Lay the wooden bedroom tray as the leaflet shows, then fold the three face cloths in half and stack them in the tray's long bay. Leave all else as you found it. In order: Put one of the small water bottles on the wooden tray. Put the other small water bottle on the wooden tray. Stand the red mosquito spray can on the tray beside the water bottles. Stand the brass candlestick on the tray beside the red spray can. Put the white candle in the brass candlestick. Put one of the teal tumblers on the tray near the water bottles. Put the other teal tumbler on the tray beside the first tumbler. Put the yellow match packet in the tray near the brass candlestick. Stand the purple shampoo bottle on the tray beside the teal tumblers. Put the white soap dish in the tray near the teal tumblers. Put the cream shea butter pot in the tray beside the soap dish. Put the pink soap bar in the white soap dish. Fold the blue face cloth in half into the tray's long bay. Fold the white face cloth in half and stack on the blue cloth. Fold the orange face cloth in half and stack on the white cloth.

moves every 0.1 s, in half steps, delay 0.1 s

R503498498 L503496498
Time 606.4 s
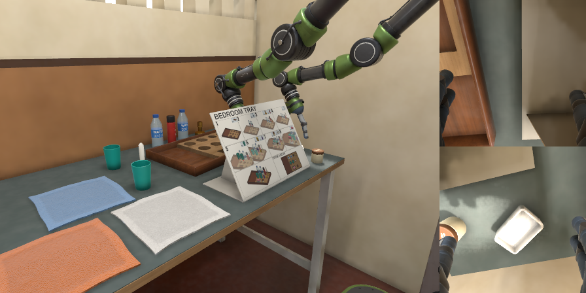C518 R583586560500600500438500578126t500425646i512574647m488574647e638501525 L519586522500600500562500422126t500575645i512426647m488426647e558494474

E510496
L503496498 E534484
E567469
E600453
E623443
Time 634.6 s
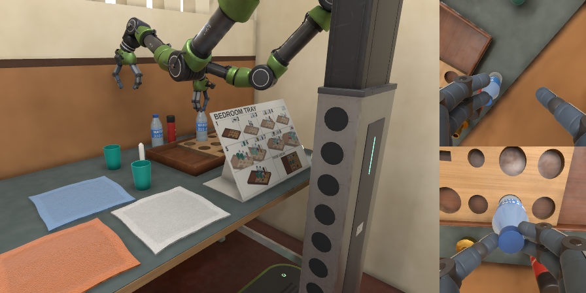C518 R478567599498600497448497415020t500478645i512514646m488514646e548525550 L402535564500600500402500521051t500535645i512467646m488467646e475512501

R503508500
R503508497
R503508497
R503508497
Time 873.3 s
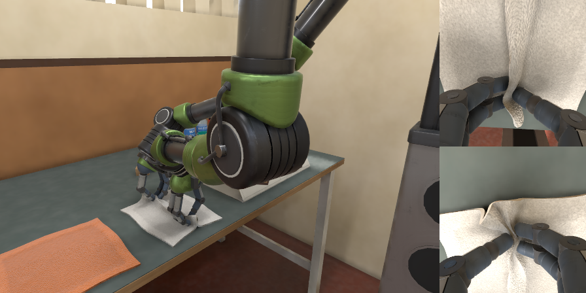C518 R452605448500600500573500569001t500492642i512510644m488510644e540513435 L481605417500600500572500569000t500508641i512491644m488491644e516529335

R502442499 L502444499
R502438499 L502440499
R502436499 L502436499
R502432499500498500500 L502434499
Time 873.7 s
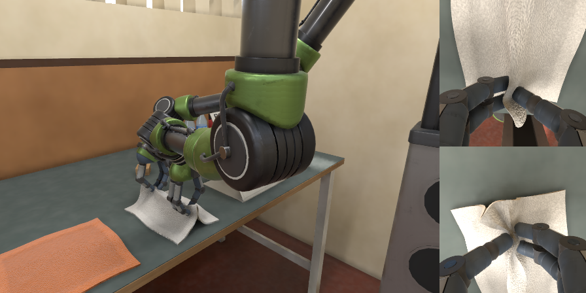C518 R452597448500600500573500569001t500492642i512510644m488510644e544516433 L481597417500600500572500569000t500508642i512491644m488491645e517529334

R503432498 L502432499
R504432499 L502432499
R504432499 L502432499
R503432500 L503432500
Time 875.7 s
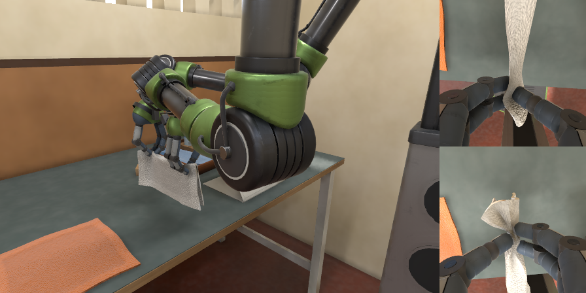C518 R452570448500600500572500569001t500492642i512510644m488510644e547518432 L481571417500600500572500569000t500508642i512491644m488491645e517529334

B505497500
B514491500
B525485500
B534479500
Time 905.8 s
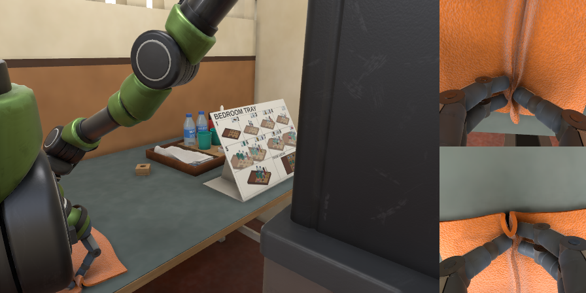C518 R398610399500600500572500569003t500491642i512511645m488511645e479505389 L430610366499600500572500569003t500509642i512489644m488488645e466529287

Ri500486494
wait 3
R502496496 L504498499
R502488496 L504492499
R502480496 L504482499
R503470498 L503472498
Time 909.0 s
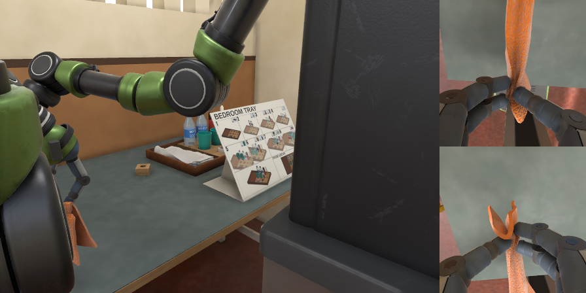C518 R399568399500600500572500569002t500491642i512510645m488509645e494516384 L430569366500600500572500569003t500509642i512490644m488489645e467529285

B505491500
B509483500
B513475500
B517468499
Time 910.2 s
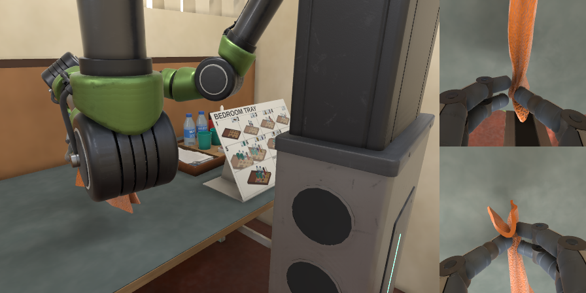C518 R410569450500600500573500569002t500491642i512510645m488509645e506516438 L441569417500600500573500569003t500509642i512490644m488489645e479529340

B535435499
B534435499
B533437499
L503498498502500499500 B532439499
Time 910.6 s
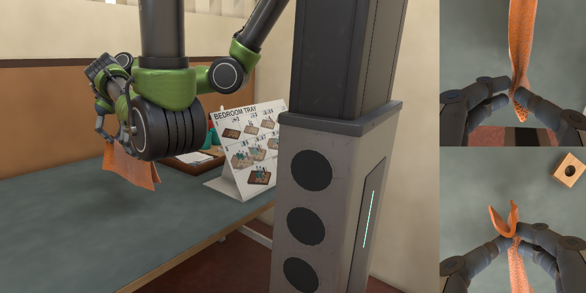C518 R417569481500600500573500568002t500491642i512510645m488509645e513516468 L448569448500600500573500568003t500509642i512490644m488489645e486529370

B530443499
B528447500
B526452500
B523458499
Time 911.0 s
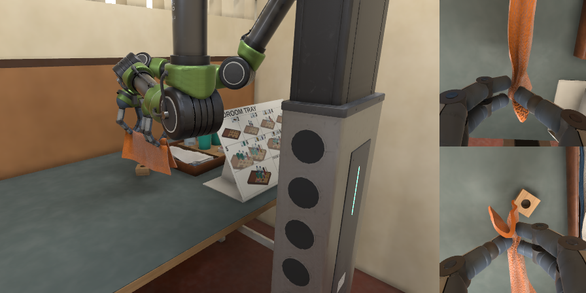C518 R424569510500600500573500568002t500491642i512510645m488509645e519516493 L455569476501600500573499568003t500509642i512490644m488489645e491529395

B519464499
B515471499
B512478500
B508486500
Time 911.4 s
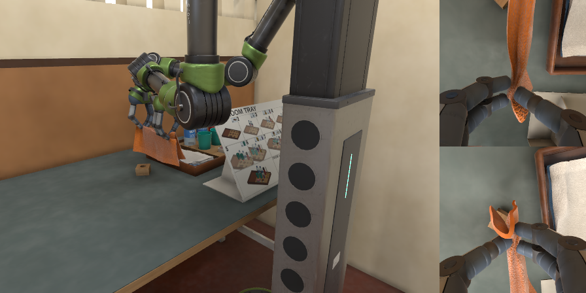C518 R428569524500600500573500568002t500491642i512510645m488509645e523516507 L459569491501600500573499568003t500509642i512490644m488489645e495529409

B504493500
hold
hold
hold
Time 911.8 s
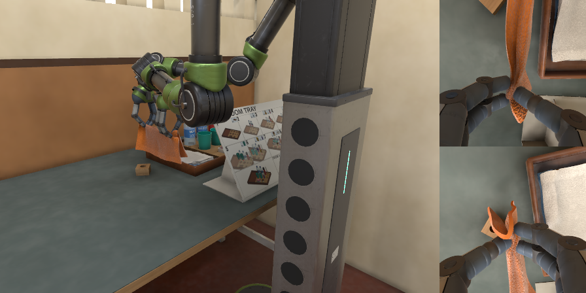C518 R428569526500600500573500568002t500491642i512510645m488509645e523516509 L459569493501600500573499568003t500509642i512490644m488489645e495529411

hold
hold
hold
hold
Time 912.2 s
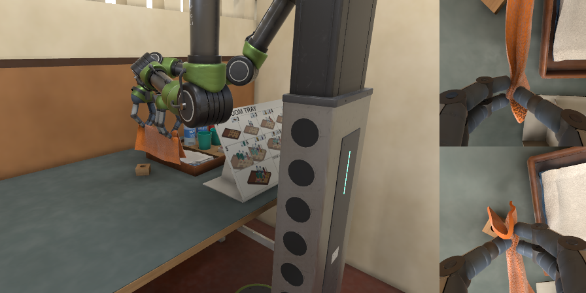C518 R428569526500600500573500568002t500491642i512510645m488509645e523516509 L459569492501600500573499568003t500509642i512490644m488489645e495529411

hold
hold
hold
hold
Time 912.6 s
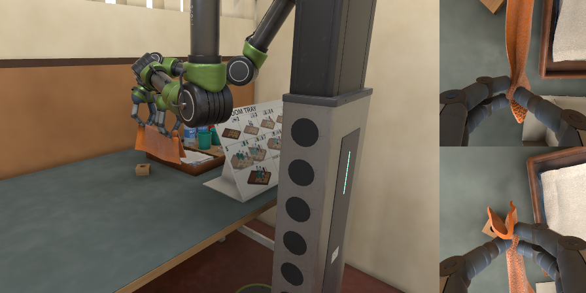C518 R428568526500600500573500568002t500491642i512510645m488509645e523516509 L459569492501600500573499568003t500509642i512490644m488489645e495529411

hold
hold
hold
R505498511503498498500 L508498514502498499500
R510500527505496494500 L515498531505496497500
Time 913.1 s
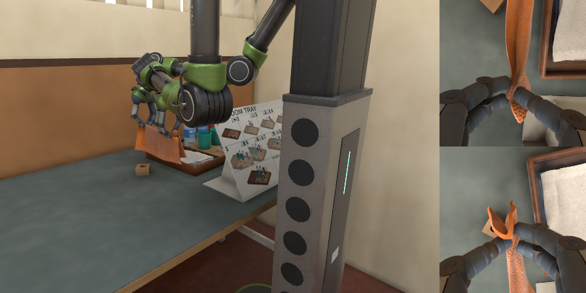C518 R428569526500600500573500568002t500491642i512510645m488509645e523516509 L459569493501600500573499568003t500509642i512490644m488489645e495529411

R515500548509494489500 L524498554509494491500
R521500564511492488500 L529498572512492489500
R525500573514492485500 L534498583514492485500
R527500576514492485500 L538498586514492485500
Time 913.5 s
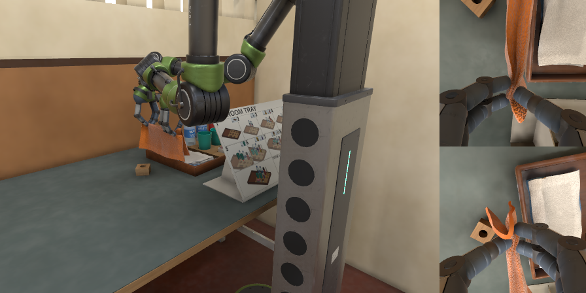C518 R431569536507600507570491571001t500491642i512510645m488510645e520514512 L463569504507600506570491571003t500509642i512490644m488489645e493529415

R531500576514492485500 L542500583517492486500t500484492
R535500573515492487500 L543500582517492486500i500513495
R539498573517494486500 L547500580517494486500m500514494
R540500570517494486500i500485493 L547500577517494486500
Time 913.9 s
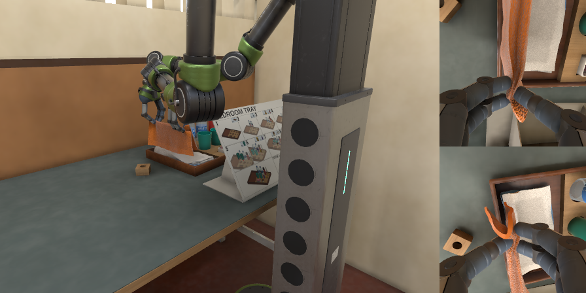C518 R436569548514598515566480572001t500492642i512510645m488510645e519512516 L470569517514598515566480572002t500510643i512491644m488489645e490528419

R544500569517496486500 L549500573517496486500
R546502568515496487500 L550502570515496487500
R549504566515498487500 L551504569515498487500
R552508566515500487500 L553510565515500487500
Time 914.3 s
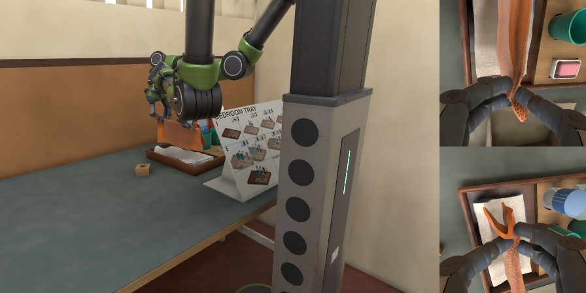C518 R442569557519596522563471572001t500492642i512510645m488510645e520512518 L476569527519596521563471572002t500510643i512491644m488490645e489528424

R555514564515500487500 L555514564515500487500
R555518561515500487500 L555518561515500487500
R549520551512500489500 L550520550514500488500
R539516538510500490500 L539516538511500492500
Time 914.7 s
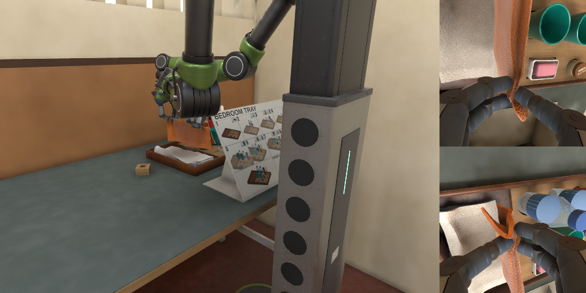C518 R451572568526592529561461569001t500492642i512510646m488510645e522513520 L485572538526592529561461569002t500510643i512491644m488490645e489527428

R526510523m500485493 L526510523
hold
hold
L503500498502500499500
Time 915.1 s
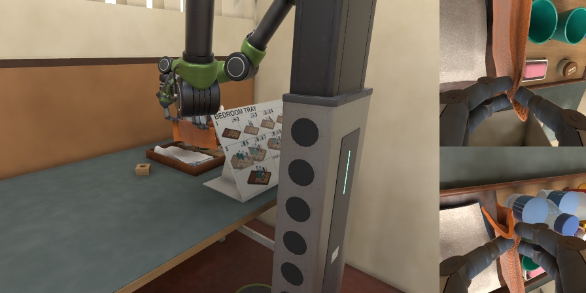C518 R453573570528591531560458568001t500492642i512510646m488510645e523513520 L488573540528591531560458568002t500510643i512491644m488490645e489527429

hold
hold
hold
L502498499
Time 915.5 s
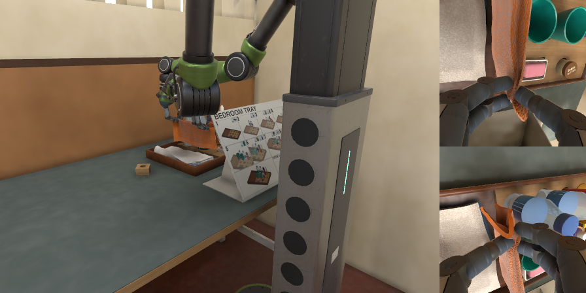C518 R453574570528591531560458568001t500492642i512510646m488510645e523513520 L488573540528591531560458568002t500510643i512491644m488490645e489527429

R500498497 L500498497
R499498496
hold
hold
hold
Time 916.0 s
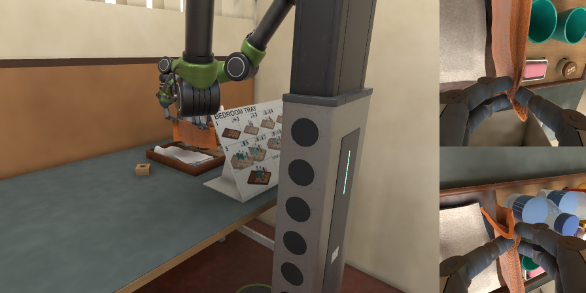C518 R453573570528591531560458568001t500492642i512510646m488510645e523513520 L487573540528591531560458568002t500510643i512491644m488490645e489527428

hold
R503504500501502502500 L499504496500502500500
R504510502501506502500 L497512492500504500500
R504520502501508502500 L495520489500508500500
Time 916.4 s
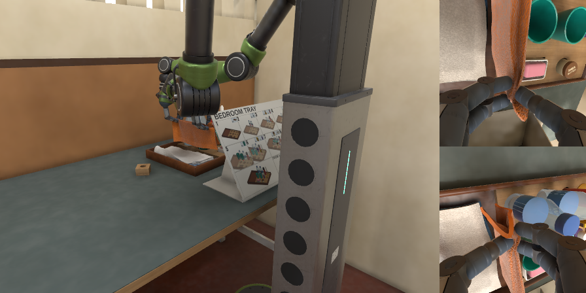C518 R453574570528591531561458568001t500492642i512510646m488510645e523513520 L487574540528591531561458568002t500510643i512491644m488490645e489527429

R504526502500510500500 L492526486502510499500
R502526499500510500500 L491526487500510500500
R497524495 L490526485
R492520489 L488522484500504500500
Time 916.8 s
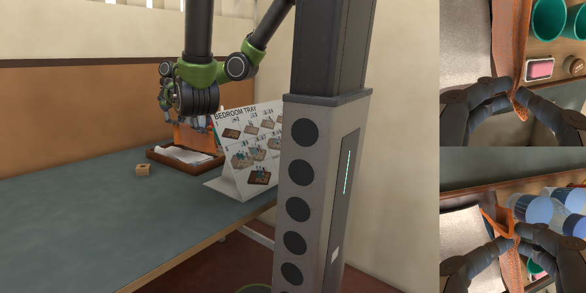C518 R454578570530591530564458564001t500492642i512510646m488510645e523513521 L486578538530591530564458565002t500510643i512491644m488490645e488527429

R487518482 L487518482
R484514477 L485516479
R482514474501498502500 L483514475500498500500
R479514473501496502500 L483516475
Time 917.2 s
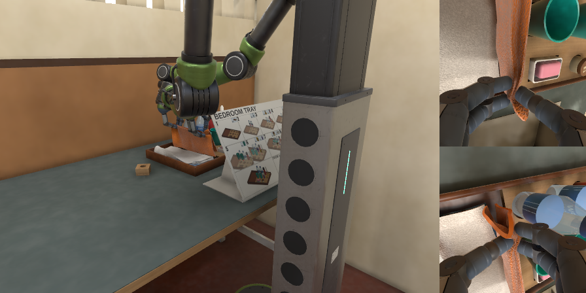C518 R451581567529591530564458564001t500492642i512510646m488510645e521512520 L483581535530591530564458564002t500510643i512491644m488490645e488527428

R480516475 L484516477500496500500
R480518475500496500500 L486518480
R481518477 L486518480500496500500
R484520477500496500500 L487520482
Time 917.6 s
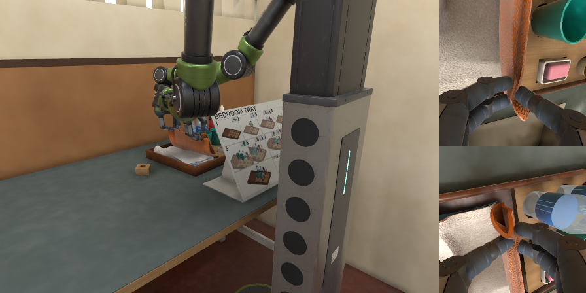C518 R447584564529591531563458565001t500492642i512510646m488510645e519511519 L481584532529591530562458566002t500510643i512491644m488490645e488528426

R484518477 L487520482501496502500
R487516482500496500500 L491518484
R490514485 L494514487500496500500
L496508491500498500500
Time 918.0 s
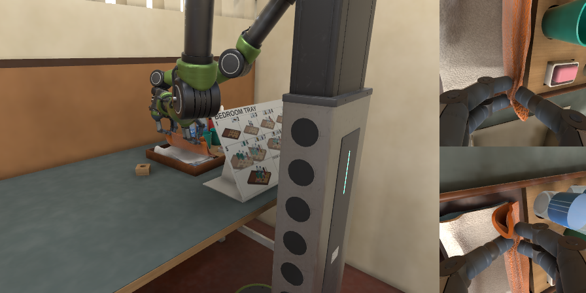C518 R445587561529591531562458567001t500492642i512510646m488510645e517510519 L479587530529591531561458567002t500510643i512491644m488490645e489528424

hold
hold
L502500499
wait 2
R498502494 L499502496
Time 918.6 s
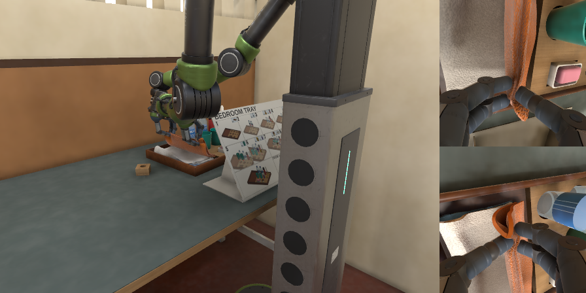C518 R445587561528591531562458567001t500492642i512510646m488510645e516510518 L478587529529591531561458567002t500510643i512491644m488490645e489528424

R495506489500498503500 L495508493498500501500
R488512484498498504500 L492514489497498502500
R485516479496496505500 L488518484496498505500
R483520475495496506500 L487520482495496506500
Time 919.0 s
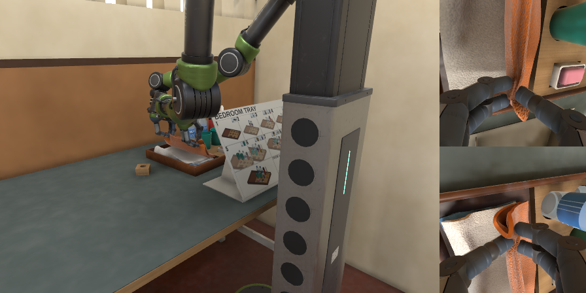C518 R443589558526592530561460568001t500492642i512510646m488510645e515509518 L477590528527592530561460568002t500510643i512491644m488490645e489528423

R483522475493496507500 L486522480493496507500
R483524475490496507500 L486524480491496509500
R481524477490496507500 L486524480491496509500
R481524477490496510500 L485524482490496510500
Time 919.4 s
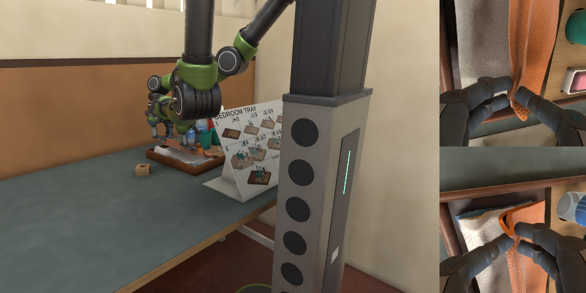C518 R440593555523593527561464571001t500492642i512510646m488510645e513508518 L475593525523593527561464570002t500510643i512491644m488490645e489528422

R482522478490496510500 L485524482489496508500
R486518480491496509500 L488520484490496507500
R491514484493498507500 L491516487492496506500m500514494
Lt500483491
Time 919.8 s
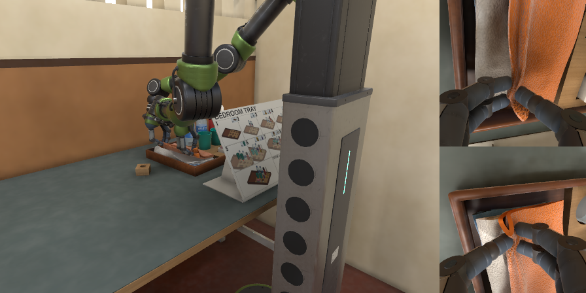C518 R438596552519596523561470573001t500492642i512510645m488510645e512506519 L472596523519596522561471573002t500510643i512491644m488490645e489528422

R498504494
R500500497498500501500
hold
hold
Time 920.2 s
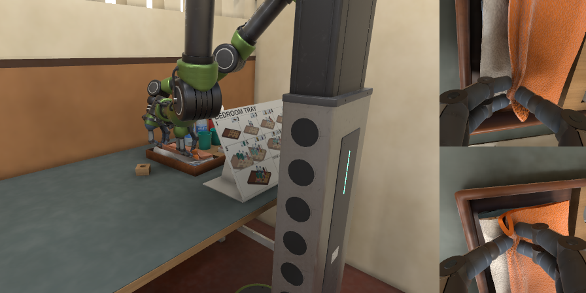C518 R437597551517596522561472574001t500492642i512510645m488510645e511506519 L472597522518596521561472574002t500510643i512491644m488490645e489528422

hold
R500498497497500502500 L500500497498502504500t500483492
R498498494495498503500t500509496i500490496m500490496 L498498494496502505500t500488495i500508497m500509497
R497498492492498506500t500499501i500499499m500499499 L497498492495502506500t500499500i500499500m500501500
R496496491492500506500t500491503i500506501m500507501 L496498491493500507500t500507502i500493502m500494501
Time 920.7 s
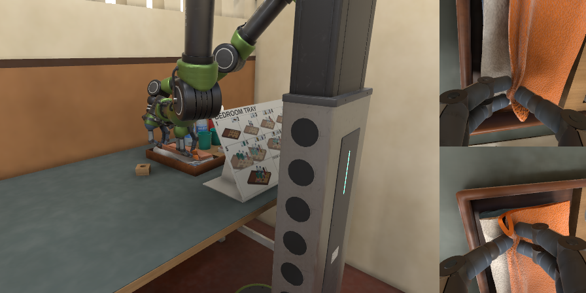C518 R437597551516597520561474574001t500492642i512510646m488510645e511506519 L472597522517597520562474574003t500510643i512491645m488489645e489528422

R497496492490500507500t500489503i500507501m500508501 L496498491491500509500t500509502i500492501m500493501
R496496491490500507500t500489503i500508501m500508501 L496498491491500509500t500510502i500492501m500492501
R496496491490500510500t500492502i500506501m500506501 L494496492490500510500t500507501i500494501m500494501
R496496491490500510500t500495500i500505500m500504500 L494496492490500510500t500505500i500495500m500495500
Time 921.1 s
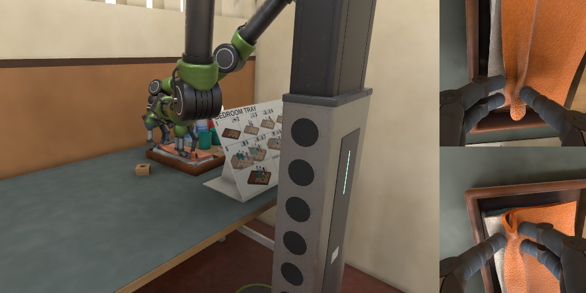C518 R435597550512598515562481576022t500480646i512518647m488519647e512506520 L471597521512598515563480575021t500520645i512482646m488482647e490528422

R496496491488500511500t500496500i500504500m500504500 L494496492488500511500t500504500i500496500m500496500
R494496492488500511500i500504500 L494496492487500509500t500504500i500496500m500496500
R496496491485500510500t500496500i500505500m500505500 L494496492486500512500t500504500i500495500m500495500
R496494491485500510500 L494494492486500512500
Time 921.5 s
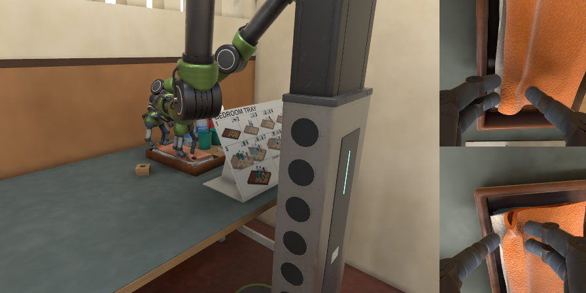C518 R434597549508599510563488577029t500476646i512522647m488522647e513507521 L470597519508599510564488576029t500524645i512478646m488478647e489528423

L495494493490500510500
R498496494495500506500
L500498497
hold
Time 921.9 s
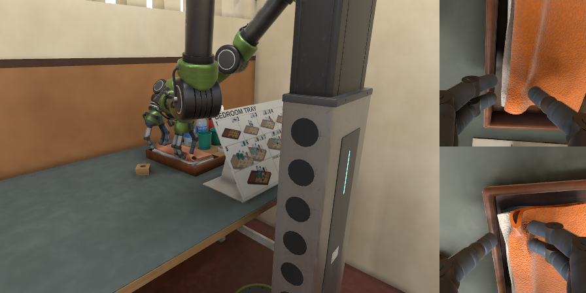C518 R434596547503600504563495577035t500474646i512525647m488525647e514507522 L469596518503600504564495577035t500526645i512474646m488474647e489528424

R502498499
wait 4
R504498499
hold
hold
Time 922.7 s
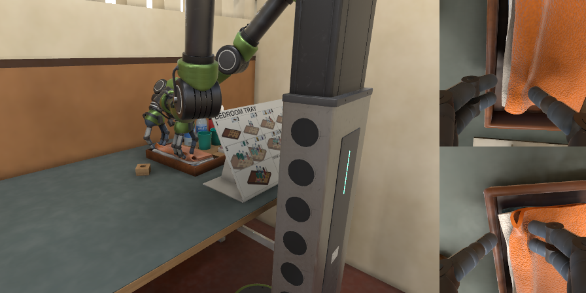C518 R434596548503600504563495577035t500474646i512525647m488525647e515508521 L469596519503600504564495576035t500526645i512474646m488474647e489528424

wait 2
R499496496497500502500 L499494496497498502500
R495496493492502506500 L497488492492498506500
R493494490489502508500 L496486491489498508500
R492494489487502509500 L495488489487498509500
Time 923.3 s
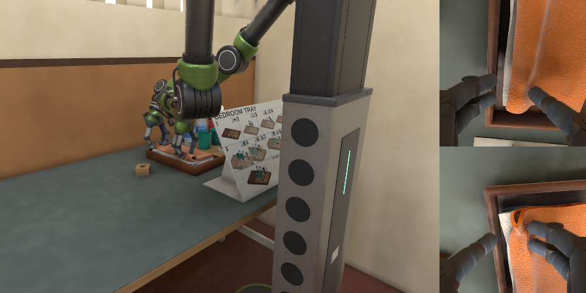C518 R433596547502600502564497577035t500474646i512525647m488525647e515507522 L468595518501600502564498577035t500526645i512474646m488474647e490528424

R494494487488500511500 L494492487487500509500
R494496487488500511500 L494494485487500509500
R494498487486500512500 L494498485488500511500
R494500487488500511500 L495500486488500511500
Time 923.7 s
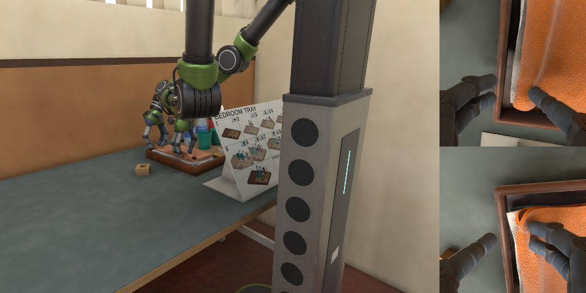C518 R432596545496600494564507577035t500474646i512525647m488526647e515507523 L467594516496600494563507577035t500526645i512474646m488474647e489528425

R495502489488500511500 L496506491488500511500
R499506491490500510500 L498510494490500510500
R501508494490500507500 L499514496490500507500
R500510497492500506500 L500518497492500506500
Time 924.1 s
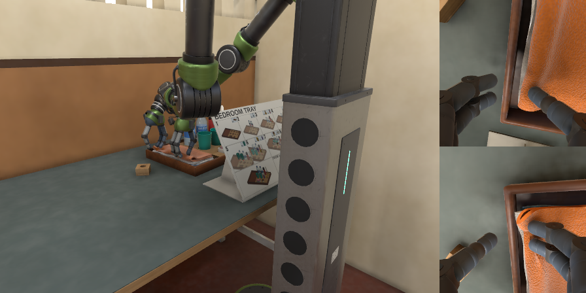C518 R431596544491599489563514576035t500474646i512525647m488526647e515507524 L466595514491599489563514576035t500526645i512474646m488474647e489527426

R502510499 L500518497
R502510499495500503500 L502516499496500505500
R503510498 L502514499
R503510498 L502512499
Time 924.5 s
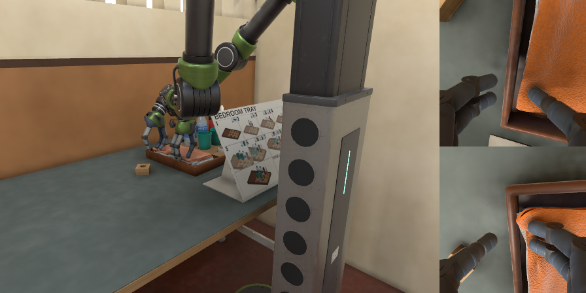C518 R430598544489598486563518576035t500474646i512525647m488525647e513504526 L466598514489598486562518576035t500526645i512474646m488474647e489527428

L502510499498500501500
hold
hold
hold
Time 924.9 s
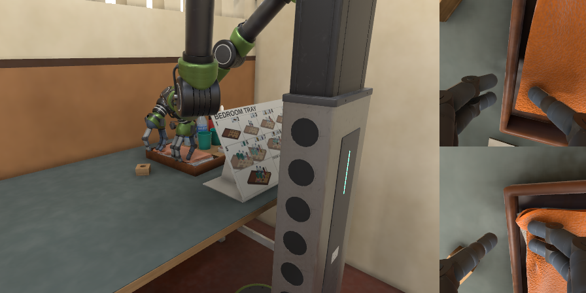C518 R430599544489598485563519576035t500474646i512525647m488525646e511502527 L466600514488598485562519576035t500526645i512474646m488474647e489527428

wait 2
Ri500501500m500501500
L500500497
L500502497t500501501
L502502499
R504498499
R508500501m500501501 L504502502
R511500505 L504502502t500501500
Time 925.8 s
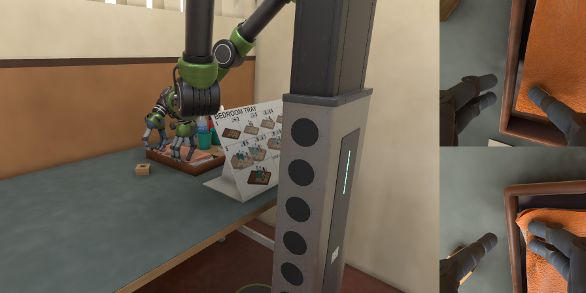C518 R430599544489598485563518576035t500474646i512525646m488525646e511503527 L466600514488598485562519576035t500526646i512474646m488474647e489527428

R512500506 L505502504
R511498509i500502501 L506500505
R511500509 L508500504
R512500511 L508500504
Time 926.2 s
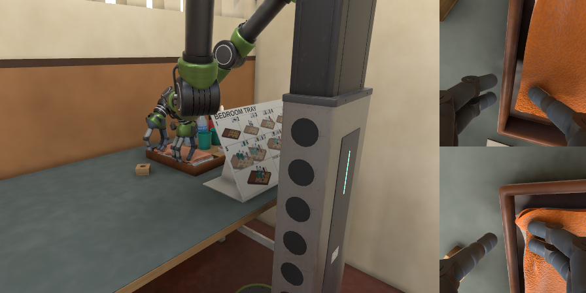C518 R432600545489598485563519576035t500474646i512525647m488525647e512503528 L467600515488598485562519576035t500526646i512474646m488474647e489527429

R511500509m500503500 L505502504
hold
Ri500501500 L503500500t500502500
Rm500503501
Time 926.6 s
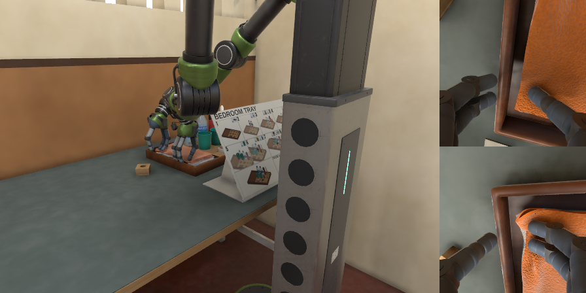C518 R433600547489598485563519575035t500474646i512526647m488525646e513503528 L467601516488598485562519576035t500526646i512474646m488474647e489527430

hold
R503498498
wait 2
R503492498501504502500 L502488499500506500500
R503482498501508502500 L502478499502510499500
R505468497503508500500 L502462499503510498500
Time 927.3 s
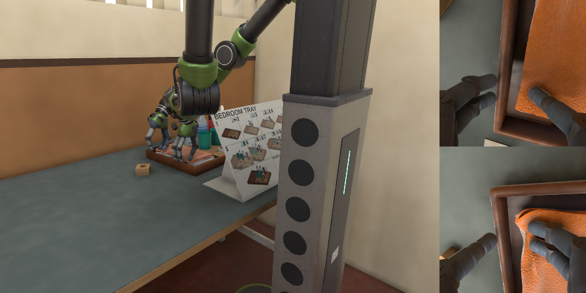C518 R433600547488598486564518575035t500474646i512525647m488526647e515505527 L467600516488598485563519575035t500527645i512474646m488474647e489527429

R504454495504506499500t500496500i500506500m500505500 L500454497505506497500t500506500i500496500m500496500
R501446494505504497500t500487500i500514500m500514500 L499446496505504497500t500512500i500488500m500488500
R500442493507502495500i500512500m500511500 L497444492507502495500i500488500m500488500
R499442491507502493500i500508500 L496444488507502493500t500507500
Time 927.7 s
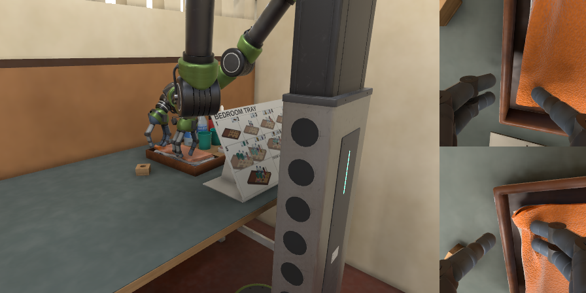C518 R433592546489599488566516573054t500464646i512535647m488536647e521511523 L467592516489599489566516573053t500537646i512466647m488466647e489527427

R499444488507502493500 L495444486509502491500
R498452490507502493500 L494452485507502493500
R499462488507502495500 L495462486507502495500
R500476493505502497500
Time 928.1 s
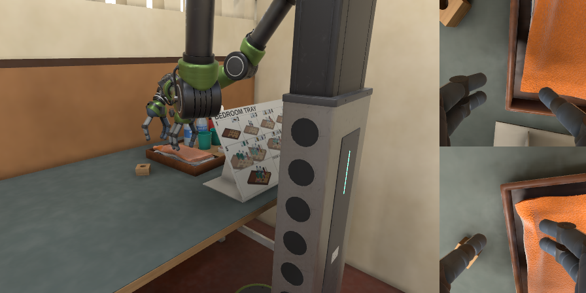C518 R433585545492599492567511573060t500461646i512538647m488538647e522513520 L466585514493599492568510573059t500539646i512462646m488462647e490528424

hold
hold
R502496499 L502498499
L502498499
